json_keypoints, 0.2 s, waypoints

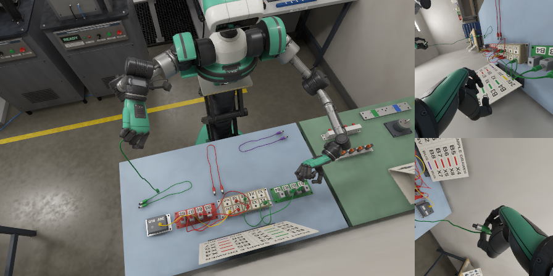R 467 -450 1421, 18 -64 -75, 97 25 1, 3, tips 18 35 106, 18 60 108, 6 45 62, -10 43 56, -22 42 50. L 659 176 1090, 79 -34 -51, 40 92 1, 15, tips 17 -26 106, 17 -68 108, 6 -43 74, -10 -40 66, -21 -39 59. Base. Camera 828 -275 2021, -46 9 -88, 23 97 -3
{"right": {"points": [446.4, -373.5, 1511.2, 456.5, -453.2, 1421.4, 478.3, -447.5, 1421.6], "thumb": [17.8, 34.9, 105.6], "index": [18.1, 59.7, 107.7], "middle": [6.5, 45.3, 62.5], "ring": [-9.9, 43.3, 55.7], "little": [-21.9, 41.9, 50.5]}, "left": {"points": [563.9, 216.9, 1151.0, 665.9, 191.9, 1090.4, 651.9, 160.2, 1089.9], "thumb": [16.9, -26.1, 106.3], "index": [17.0, -68.2, 108.2], "middle": [6.4, -43.5, 73.8], "ring": [-9.6, -40.1, 65.6], "little": [-21.1, -39.2, 59.5]}, "base": [0.0, 0.0, 0.000]}

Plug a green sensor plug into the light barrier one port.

{"right": {"points": [446.3, -373.5, 1511.3, 457.7, -452.8, 1421.5, 477.0, -447.8, 1421.7], "thumb": [18.0, 40.1, 103.4], "index": [18.7, 54.5, 105.4], "middle": [6.5, 44.3, 63.3], "ring": [-10.0, 43.5, 55.6], "little": [-21.1, 40.9, 51.2]}, "left": {"points": [563.6, 216.3, 1150.8, 665.8, 192.0, 1090.4, 652.1, 160.3, 1089.8], "thumb": [17.2, -25.3, 106.4], "index": [16.9, -68.1, 108.1], "middle": [6.4, -43.2, 72.9], "ring": [-9.6, -40.5, 65.3], "little": [-21.3, -38.8, 58.7]}, "base": [0.0, -0.1, 0.000]}
